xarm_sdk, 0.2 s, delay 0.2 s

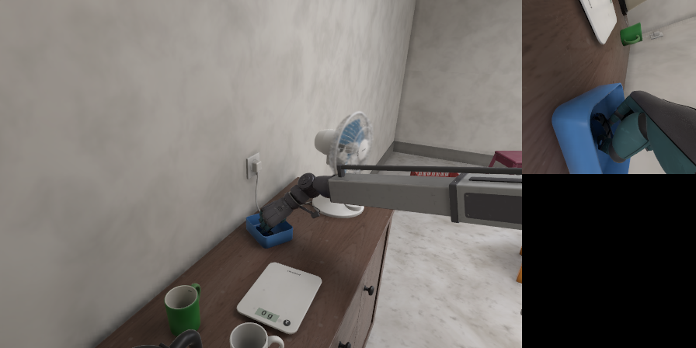R 746 552 22, 50 29 -82, -50 86 0, 1, tips 17 32 122, 16 63 122, 7 33 70, -8 29 65, -18 31 57. Camera -222 799 689, 89 -21 -41, -24 -97 -1
arm.set_servo_cartesian([745.5, 552.2, 22.1, 180.0, 35.0, -149.9])
arm.set_gripper_position(8)
arm.move_thumb(16.9, 32.0, 121.7)
arm.move_index(15.6, 63.1, 122.4)
arm.move_middle(6.9, 32.7, 69.9)
arm.move_ring(-8.4, 28.6, 64.8)
arm.move_little(-17.6, 30.7, 57.0)

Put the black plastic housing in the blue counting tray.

arm.set_servo_cartesian([745.7, 551.9, 22.1, 180.0, 34.9, -149.9])
arm.set_gripper_position(111)
arm.move_thumb(16.1, 24.4, 121.7)
arm.move_index(14.6, 70.2, 123.4)
arm.move_middle(6.9, 33.7, 74.9)
arm.move_ring(-8.2, 29.5, 70.7)
arm.move_little(-17.6, 30.7, 63.0)
